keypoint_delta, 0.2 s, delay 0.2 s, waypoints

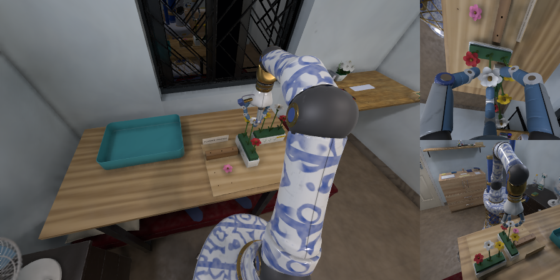R 193 465 528, -1 100 0, 9 0 100, 42, tips 0 -29 146, 25 14 146, -25 15 147. Base. Camera 717, 0 75 66, 100 0 0

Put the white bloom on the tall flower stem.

R499499499499500494500500506t500497500i503502500m498501500 B501501500
